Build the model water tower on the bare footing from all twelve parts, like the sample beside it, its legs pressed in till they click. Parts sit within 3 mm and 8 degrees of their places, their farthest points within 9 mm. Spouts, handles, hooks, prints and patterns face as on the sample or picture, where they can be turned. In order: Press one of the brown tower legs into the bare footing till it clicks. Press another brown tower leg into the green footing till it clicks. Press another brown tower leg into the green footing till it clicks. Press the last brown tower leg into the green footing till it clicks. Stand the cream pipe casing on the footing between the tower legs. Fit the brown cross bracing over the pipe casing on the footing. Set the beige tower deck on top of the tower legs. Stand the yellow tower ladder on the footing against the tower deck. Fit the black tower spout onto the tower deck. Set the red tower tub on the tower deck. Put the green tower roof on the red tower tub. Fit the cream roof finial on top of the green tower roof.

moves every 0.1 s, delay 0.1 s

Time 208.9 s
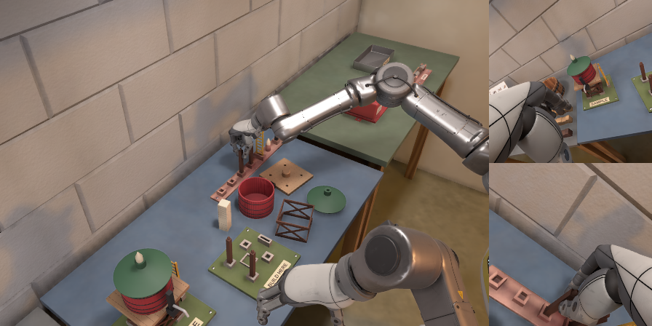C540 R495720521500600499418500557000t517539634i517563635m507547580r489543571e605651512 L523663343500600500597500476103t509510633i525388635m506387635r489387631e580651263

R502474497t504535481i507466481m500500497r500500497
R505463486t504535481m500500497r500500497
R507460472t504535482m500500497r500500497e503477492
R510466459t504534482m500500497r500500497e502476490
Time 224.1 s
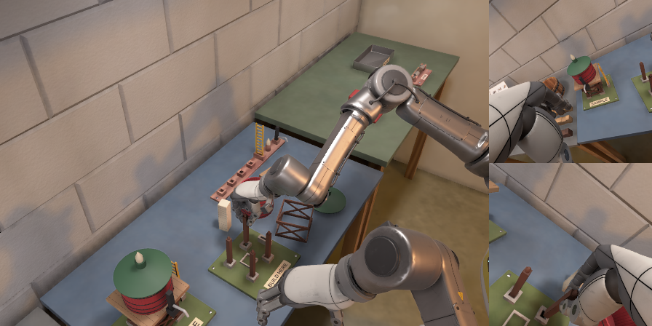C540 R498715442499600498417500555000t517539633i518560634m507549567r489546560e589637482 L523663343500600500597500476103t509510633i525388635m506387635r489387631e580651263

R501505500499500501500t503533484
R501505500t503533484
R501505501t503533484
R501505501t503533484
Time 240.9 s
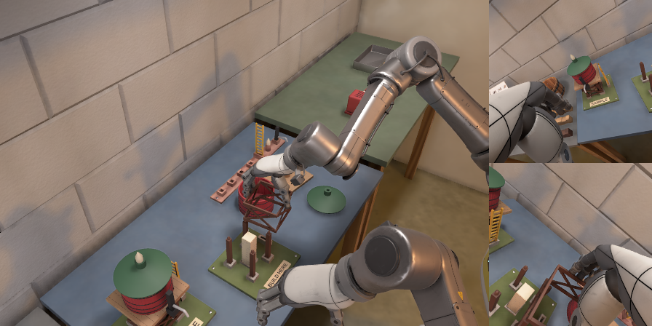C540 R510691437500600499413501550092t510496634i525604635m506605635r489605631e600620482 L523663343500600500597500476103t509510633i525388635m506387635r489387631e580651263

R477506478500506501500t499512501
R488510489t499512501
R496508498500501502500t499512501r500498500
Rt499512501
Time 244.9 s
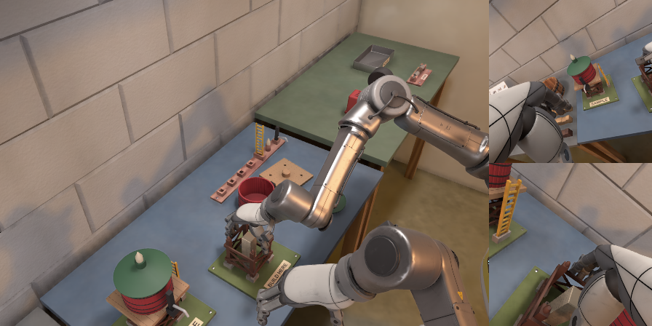C540 R499721427500600499418501558092t510497634i525604635m506605635r489605631e584637469 L523663343500600500597500476103t509510633i525388635m506387635r489387631e580651263

Rt497512501
Rt497512501r500499500
Rt497512501
Rt497510501i499494501
Rt499505500i500497500m500499500r500499500
Rt500499500i500501500m500501500r500500501
Rr500501500
Ri500501500m500501500
Rt500500501i500501500m500501500r500501500
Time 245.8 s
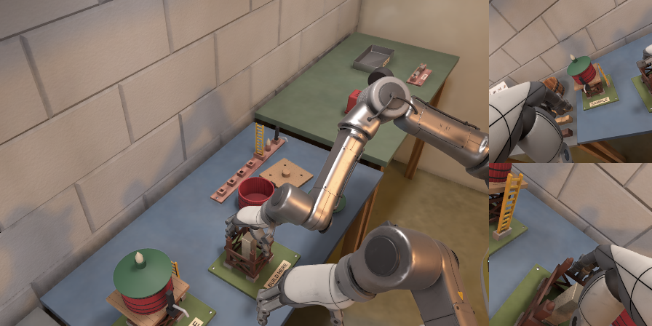C540 R500722427500600499418501558095t509495634i525606635m506606635r489606632e584637469 L523663343500600500597500476103t509510633i525388635m506387635r489387631e580650263

Rt500498500i500502500m500502500r500502500
Rt499495499i500505500m500506500r500506500
Rt499492497i500508498m500509498r500509498
Rt499492497i500508497m500509498r500509497
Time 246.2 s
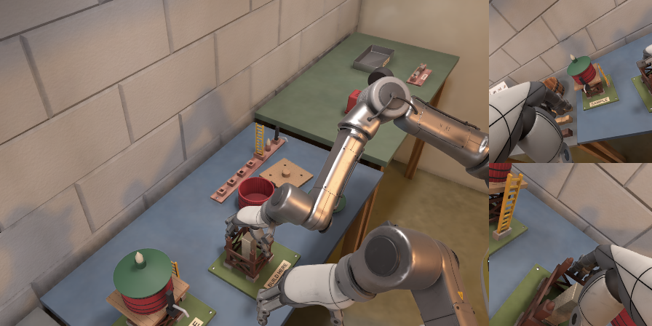C540 R500722427500600499418501558103t509491633i525611635m506610635r489610632e584637469 L523663343500600500597500476103t509510633i525388635m506387635r489387631e580650263

hold
R501498500m500502499
R501489500
R501477501t500502501i499499501m500498501r500499501
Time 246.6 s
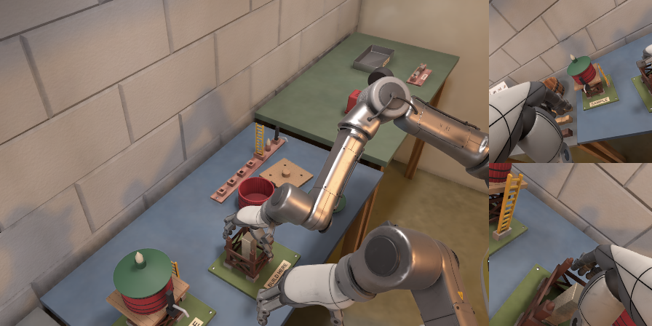C540 R500722427500600499418501558103t508485631i525617632m506617633r489618629e584637469 L523663343500600500597500476103t509510633i525388635m506387635r489387631e580650263

R503464505500501501500t501507503i499495503m500495503r500495502
R505456512500502500500t501510503i500492503m500492502r500492502e513479505
R511465527500503500500t502512502i500490502m500490501r499490502e517481515
R517483542500504500500t502510501i500490501m500489500r499490501e519488528
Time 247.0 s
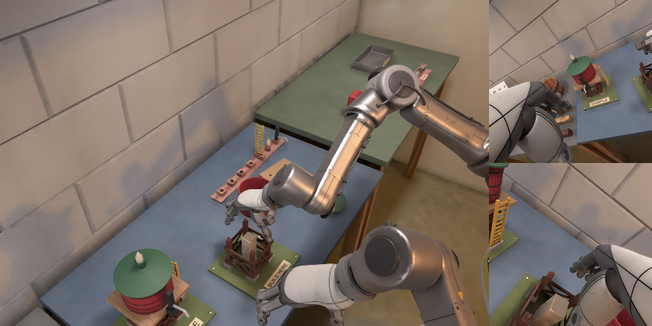C540 R500707430499600499420500559102t509493634i525611635m506611635r489611631e588631470 L523663343500600500597500476103t509510633i525388635m506387635r489387631e580650263

R520499552500505500500t501505500i500490500m500489500r500489500e519495535
R520504554500506499500i500490500m500489500r500489500e518498535
R520508553500506499500t501503500i500490500m500489500r500489500e518502534
R520511552501505500500t501507500i500489500m500489500r500489500e518505533
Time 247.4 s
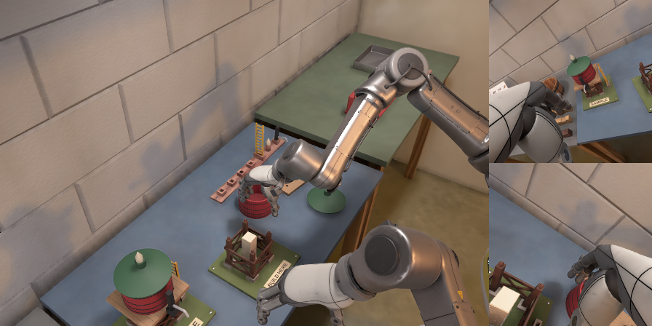C540 R508707451500600499424500565081t510500634i525597636m506597635r489598631e596627484 L523663343500600500597500476103t509510633i525388635m506387635r489387631e580651263

R520514551501505500500t502509500i500489500m500489500r500489500e518507532
R520515552500506499500t502510500i500490500m500495500r500495500e518508531
R520515552500506499500t502510500i500496500m500495500r500495500e518508529
R520514551500505500500t501505500m500499500r500497500e520509528
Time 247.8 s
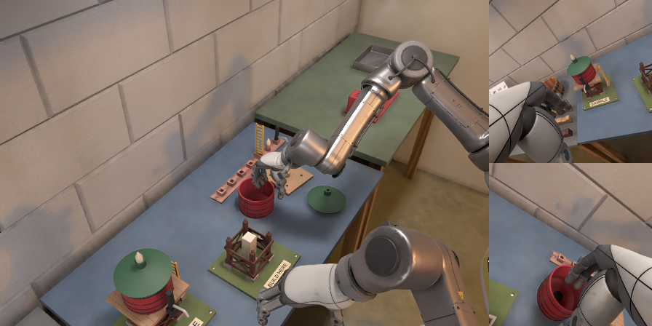C540 R516713473500600499430500571058t512511634i525584636m506586635r489587631e605628498 L523663343500600500597500476103t509510633i525388635m506387635r489387631e580651263

R520515551500505500500t500503500i500497500m500497500r500497500e520510527
R519516551500506500500t500499500i500499500m500499500r500499500e520512526
R519517551501506500500t500503500i500499500m500498500r500499500e519513524
R519518550501505500500i500499500m500499500e519518525
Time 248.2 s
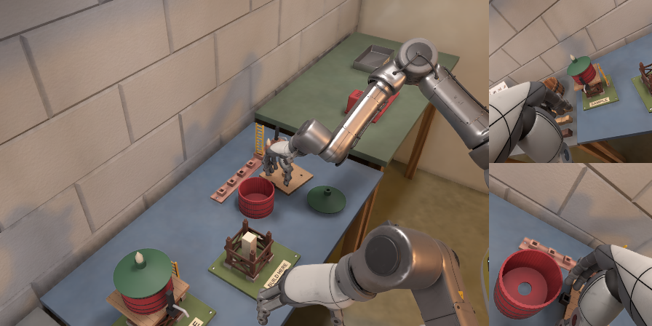C540 R524719494500600499435500576052t513514634i525583636m506583635r489584631e614632510 L523663343500600500597500476103t509510633i525388635m506387635r489387631e580651263

R519519549500505500500t500507499i500496499m500498499e520524527
R519520548500505500500t500502500i500500499m501500500
R516517539501504500500t500501500i500501500m500501500
R512512528501503500500m500501501
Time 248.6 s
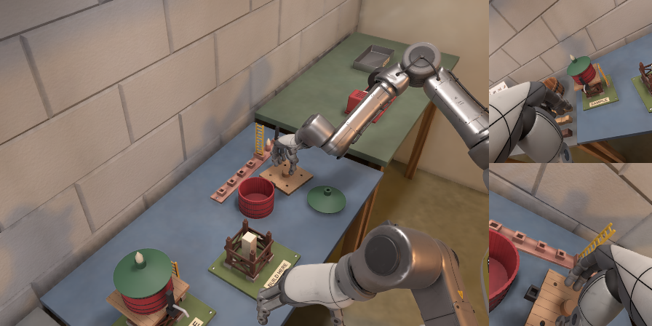C540 R531728514500600499441500581046t513519634i525581635m507582635r489583631e624640521 L523663343500600500597500476103t509510633i525388635m506387635r489387631e580651263

R506505515
R503501506500501500500
hold
hold
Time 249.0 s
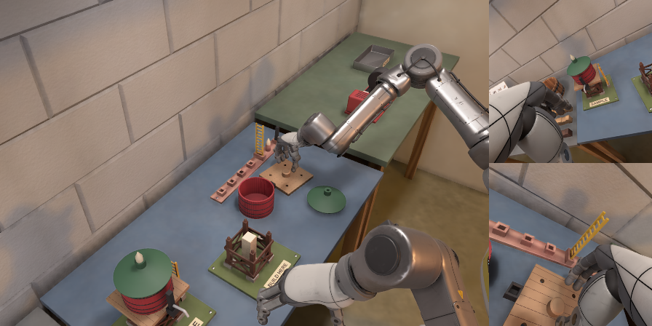C540 R533730520500600500443500582048t513518634i525582635m506583636r489583631e627643524 L523663343500600500597500476103t509510633i525388635m506387635r489387631e580651263

hold
hold
R500499499
R500499498
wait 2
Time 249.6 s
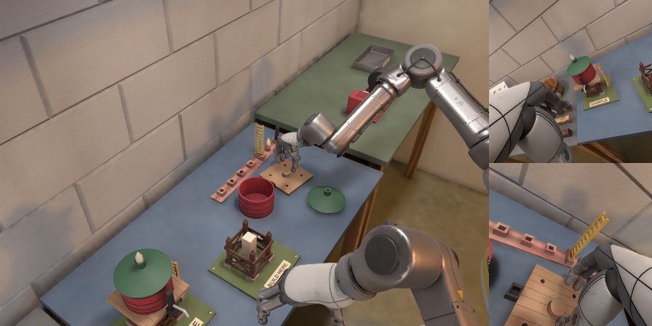C540 R533730520500600500443500582048t513518634i525582635m506583636r489583631e627643524 L523663343500600500597500476103t509510633i525388635m506387635r489387631e580651263

hold
R501507499t500503500i500497500m500497500r500497500
R501515499t501505500i500495500m500494500r500495500
R501519500r500495500
R501518500t500502500i500499500m500499500r500495500
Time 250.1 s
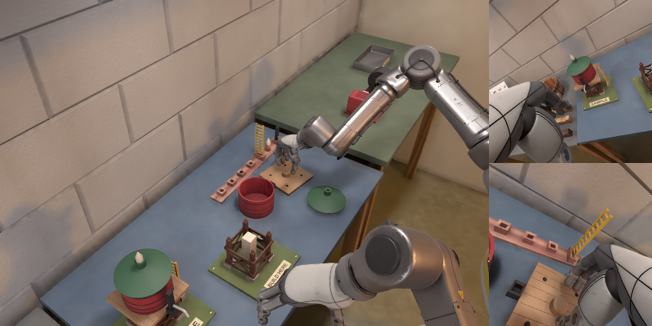C540 R533733519500600500443500582043t514521634i525580635m506580636r489581631e626644524 L523663343500600500597500476103t509510633i525388635m506387635r489387631e580651263

R501511499t500508499i500496499m500498499r500494500
Rt500502500i500497500m500496500r500498500
R501499500t501504500i500496500m500495500r500496500
Rt500502500i500497500m500495500r500495500
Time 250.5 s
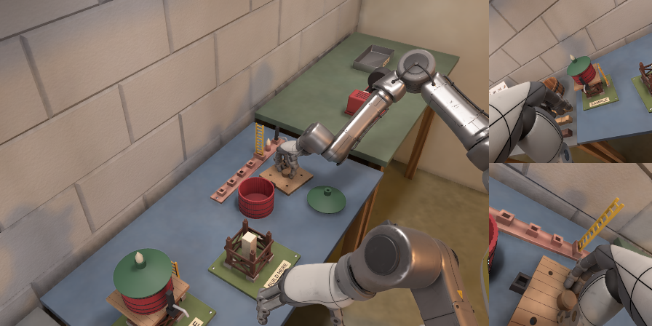C540 R533738519500600500443500582033t515527634i525575635m506576635r489574631e624647525 L523663343500600500597500476103t509510633i525388635m506387635r489387631e580651263

Rt500503500i500496500m500495500
Rt500503500i500496500m500495500r500495500
Rt500503500i500496500m500495500r500495500
Rt501503500i500496500m500499500r500495500
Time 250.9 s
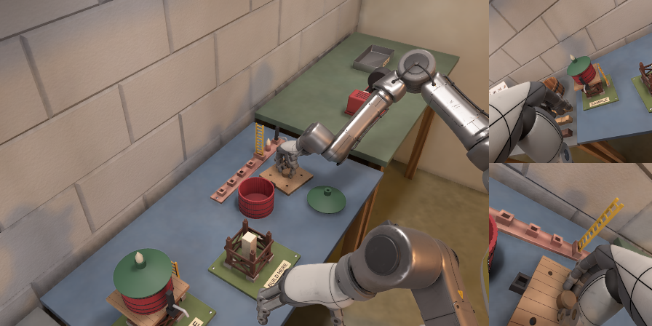C540 R533738519500600500443500582025t515529634i525571635m506570635r489569631e624647525 L523663343500600500597500476103t509510633i525388635m506387635r489387631e580651263

Rt500499500i500496500r500494500
Rt500502500i500499500m500498499r500498500
Rt501509498i499497499m500496499
Rt502517496i499494498m500494498
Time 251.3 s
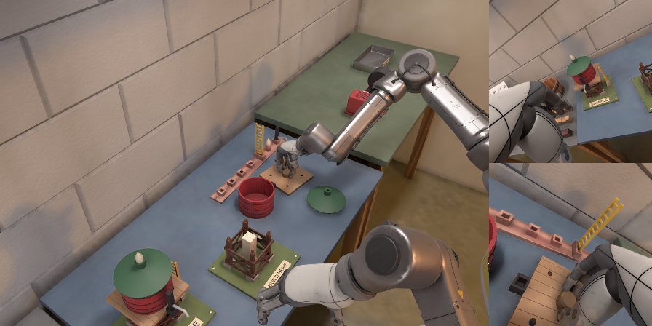C540 R533738519500600500443500582024t515529634i525569636m506569635r489563632e624647525 L523663343500600500597500476103t509510633i525388635m506387635r489387631e580651263

R501497500t502517495i499493497
R501487500t501517496i499491498m500493498r500499500e500492497
R500474499500499500500t501516496e504486497
R499458494500497500500t501517495i499490497m500492497e508481496
R497449488500494500500t501518495i499489496e509479495
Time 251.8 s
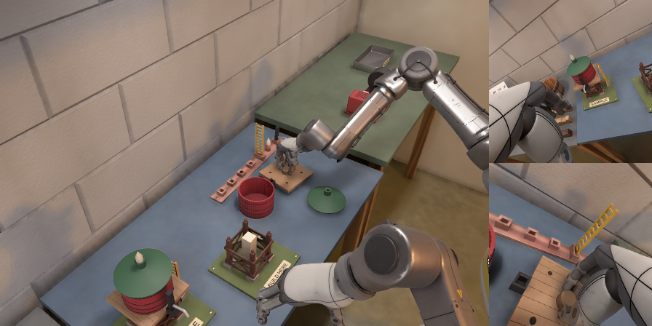C540 R533734519500600500442500582021t515531634i525569636m507569636r489563632e626644524 L523663343500600500597500476103t509510633i525388635m506387635r489387631e580651263

R493450476500487500500t501518495e506480493
R489458466500481500500t501518495e501483492
R485470457500476500500t501518495e494488490
R482479451500473500500t501518495e489492490
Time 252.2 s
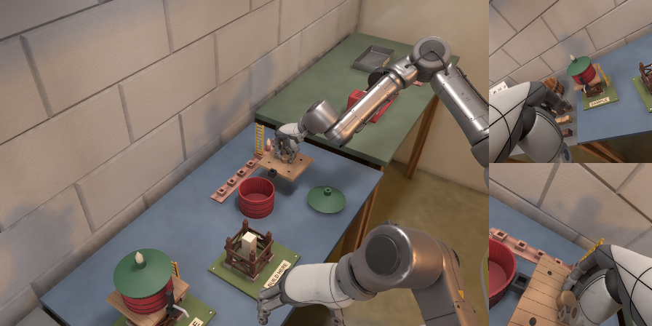C540 R530715511500600500429500571021t515531634i525568635m507568636r489563632e629636522 L523663343500600500597500476103t509510633i525388635m506387635r489387631e580651263

R482484448500472500500t501518495e486494489
R482485446500471500500t501518494e484494488
R483485447500471500500t501518494e483495486
R482485447499470501500t501518495e481495485
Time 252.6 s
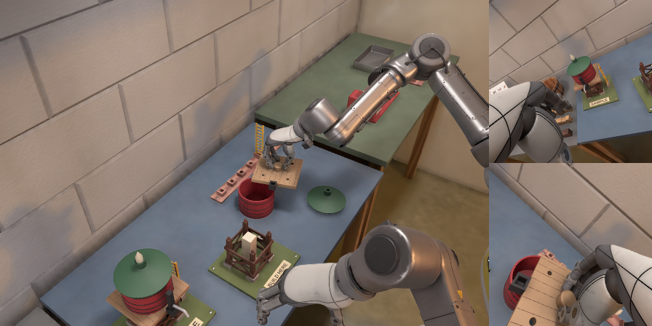C540 R522707490500600501407500538021t515531634i525568635m507568636r489563632e625632518 L523663343500600500597500476103t509510633i525388635m506387635r489387631e580651263

R482486447499471501500t501518495e479496483
R482487447499471500500t501518495e476498481
R482491447499470500500t501518495e473501479
R481494447499470500500t501518495
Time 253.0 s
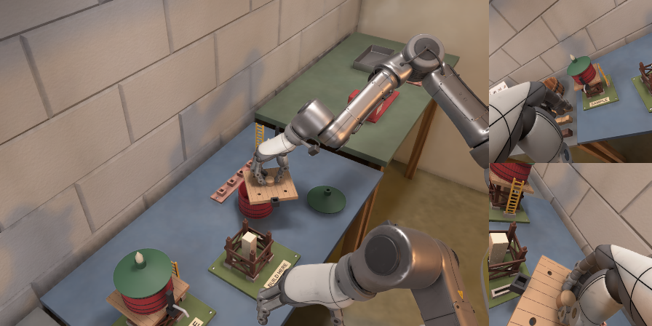C540 R515702467500600501400500496021t515531634i525568635m507568636r489563632e617630511 L523663343500600500597500476103t509510633i525388635m506387635r489387631e580651263

R481496447499470501500t501518495
R481498446499470501500t501518495
R482499447500471500500t501518495
R483500450500473500500t501518495e463525472
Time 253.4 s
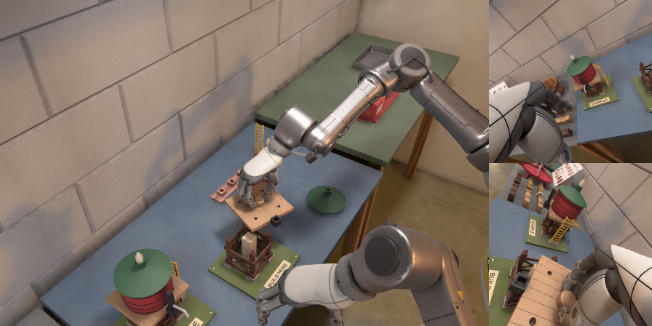C540 R506700445500600500411500454021t515531634i525568635m507568636r489563632e604634502 L523663343500600500597500476103t509510633i525388635m506387635r489387631e580651263

R488505463499479500500t501518495e471522477
R494511478499487501500t501518495
R499508492t501518495
R501502499t501518495
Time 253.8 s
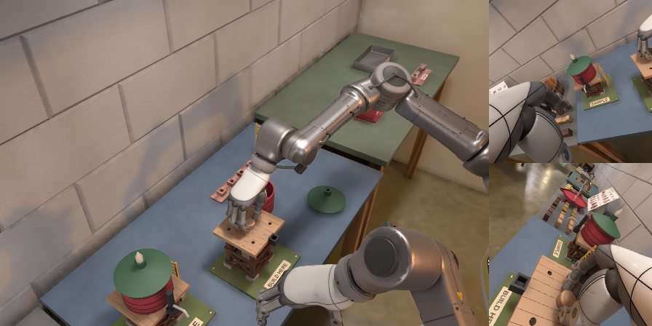C540 R501703429501600500429501430021t515531634i525568635m507568636r489563632e592642493 L523663343500600500597500476103t509510633i525388635m506387635r489387631e580651263

Rt501518495
R501499501500500500500t501518495
R501499501t501518495
Rt502518495
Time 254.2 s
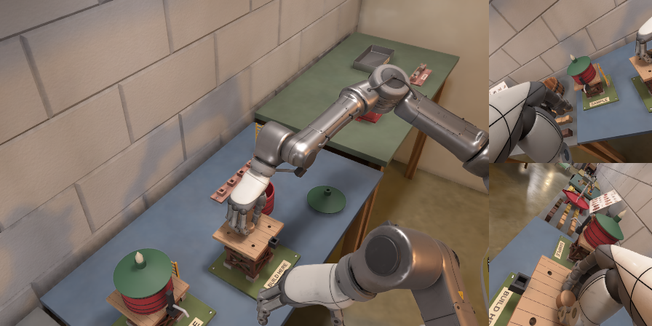C540 R501704428500600500430500429021t515531634i525568635m507568636r489563632e592643493 L523663343500600500597500476103t509510633i525388635m506387635r489387631e580651263

Rt502518495
Rt502518495i498490497
R502498501t502518495
R502498502t502518495
Rt502518495i499490497
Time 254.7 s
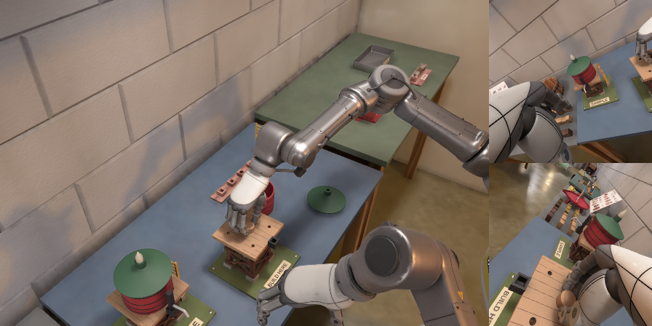C540 R501704428500600500430500429021t515531634i525568635m507568636r489563632e592643493 L523663343500600500597500476103t509510633i525388635m506387635r489387631e580651263

Rt501518495
Rt501518495
Rt501518495
R502500501t501518495
R502502500500500501500t501518495
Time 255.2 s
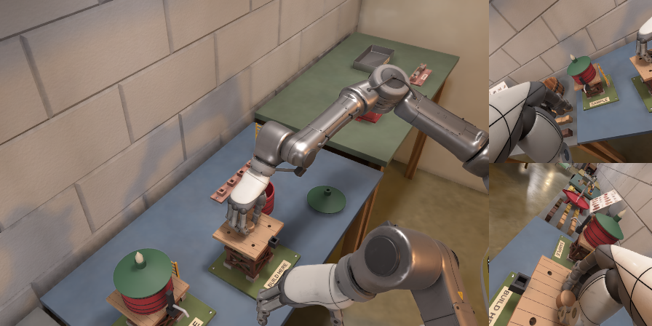C540 R501704429500600500430500429021t515531634i525568635m507568636r489563632e592643493 L523663343500600500597500476103t509510633i525388635m506387635r489387631e580651263

R501503500501501502500t501518495
R501504500t501518495
R501504500t501518495
R502505501t501518495
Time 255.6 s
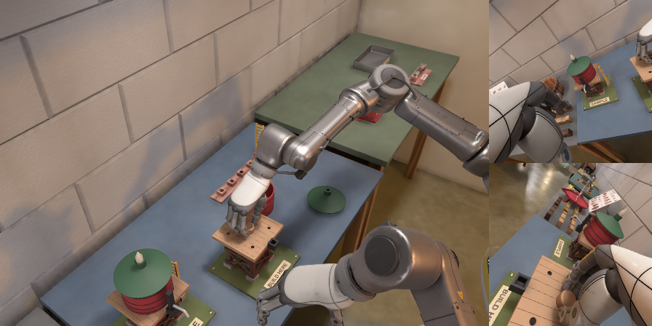C540 R501706428499600501429500429021t515531634i525568635m507568636r489563632e592643493 L523663343500600500597500476103t509510633i525388635m506387635r489387631e580651263

R502504501t501518495
R502503501t501518495
R501501500t502518495
Rt502518495
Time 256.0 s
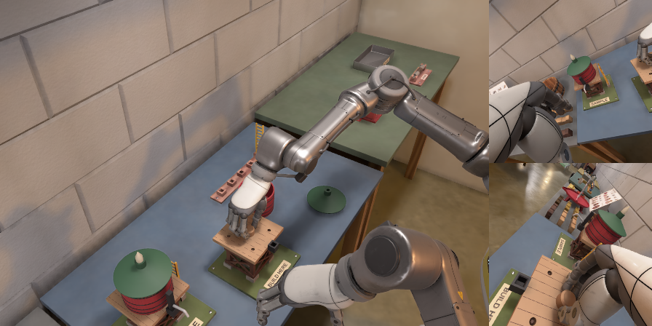C540 R501708429499600501429500429021t515531634i525568635m507568636r489563632e592644493 L523663343500600500597500476103t509510633i525388635m506387635r489387631e580651263

Rt502518495
Rt502518495
Rt502518495
Rt501514496i499493498m499494498
Rt500505499i500497499m500498499
Rt500499500i500501500m500501500
Rr500501500
Rt500499500i500501500m500501500r500502500
Ri500501500m500501500
Rt500497500i500503500m500503500r500504500
R501498501t499494500i500506500m500507500r500508500
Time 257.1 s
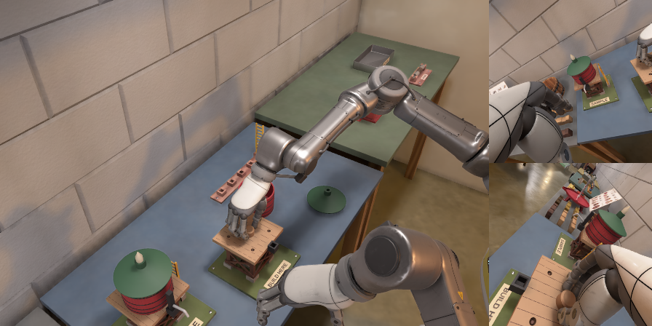C540 R501708428499600501429500429025t515529634i525570635m507570636r489564632e592644493 L523663343500600500597500476103t509510633i525388635m506387635r489387631e580651263

R501496501t499491500i500509500m500509500r500510500
R502491501t499492500i500510500m500510500r500515500
R502485501m500506499r500512500
R502480500
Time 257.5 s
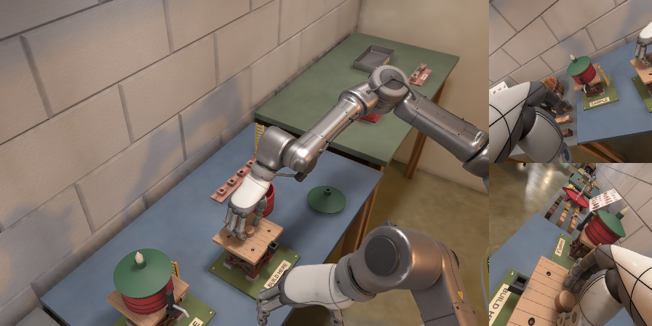C540 R501707428499600501429500429042t514521634i525579635m507580636r489575632e592643493 L523663343500600500597500476103t509510633i525388635m506387635r489387631e580651263

R501479500
R501485500i499500500
hold
hold
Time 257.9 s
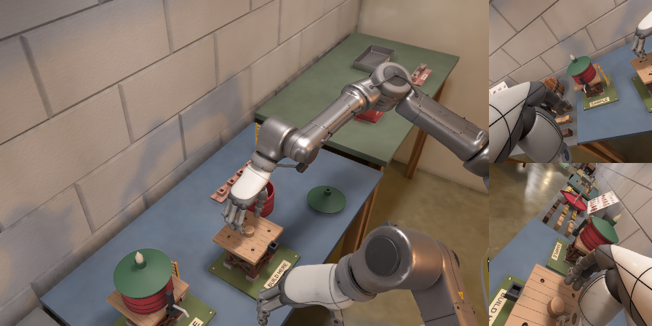C540 R501699428498600501429500429048t513519634i525583635m507583635r489583632e593641493 L523663343500600500597500476103t509510633i525388635m506387635r489387631e580651263

hold
Rt500499500i500501500m500499500
Rt499493501i499509502m499490496r500494498
Rt497483501i495519501m499473478r499475486
Rt496476499i494525499m500467457r500463465
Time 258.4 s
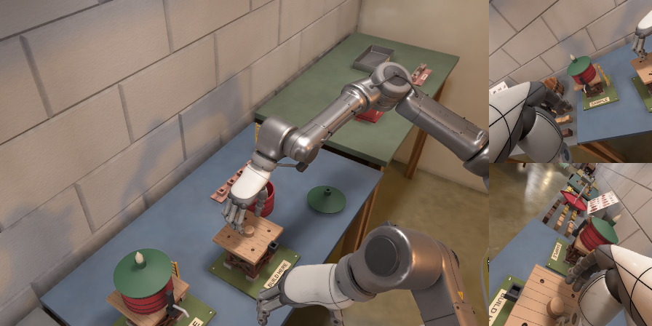C540 R501699428499600501429500429051t513515635i524588637m506576633r489579630e593641493 L523663343500600500597500476103t509510633i525388635m506387635r489387631e580651263

Rt497479498i494519497m500478458r501468450
Rt498487498i498511498m501492473r501487458
Ri498504499m501497489r501497476
Rm500499493
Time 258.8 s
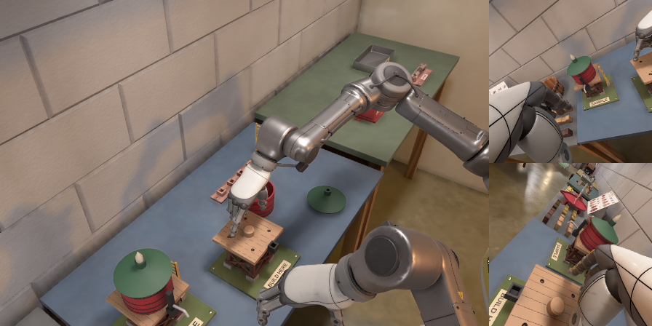C540 R501699428499600501429500429072t509491633i518612634m506548586r489544577e593641493 L523663343500600500597500476103t509510633i525388635m506387635r489387631e580651263

Rm500500495r500500496
R502499505500501500500t500504501i499498501e500499499
R503499515499505500500t501508501i499495501e505496505
R504498528499510500500t502510501i500492501
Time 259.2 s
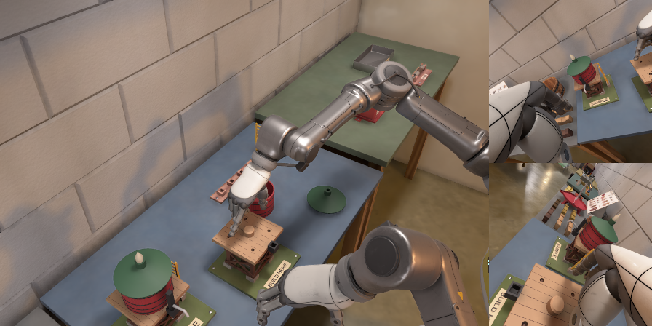C540 R501699429499600501428500430070t509492634i516610635m506547581r489544571e593641493 L523663343500600500597500476103t509510633i525388635m506387635r489387631e580651263

R505498542500514500500t502511500i500490500
R506498551500517500500t501509500i500490500
R507498555500519500500t502509500i500490500e522491520
R507498556500520500500t502509500i500490500e522491518
